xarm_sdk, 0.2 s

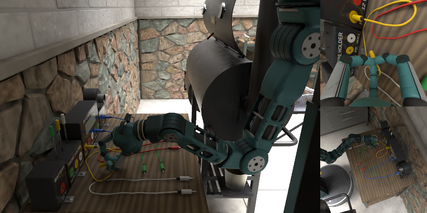R 600 -32 915, 60 -17 -78, -72 31 -62, 0, tips 0 -4 135, 9 5 138, -9 5 138. Base. Camera 493 626 1354, -8 -93 -37, -100 9 -2
arm.set_servo_cartesian([599.9, -31.8, 914.8, -141.7, 4.0, -110.5])
arm.set_gripper_position(1)
arm.move_thumb(0.0, -4.4, 135.4)
arm.move_index(8.9, 5.2, 138.1)
arm.move_middle(-9.0, 5.2, 138.1)
base.move(0.0, 0.0, 0.0)

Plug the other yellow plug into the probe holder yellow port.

arm.set_servo_cartesian([584.0, -34.7, 897.7, -143.7, 0.3, -113.9])
arm.set_gripper_position(150)
arm.move_thumb(0.0, 15.3, 115.6)
arm.move_index(-21.1, -12.8, 100.8)
arm.move_middle(21.2, -11.9, 101.5)
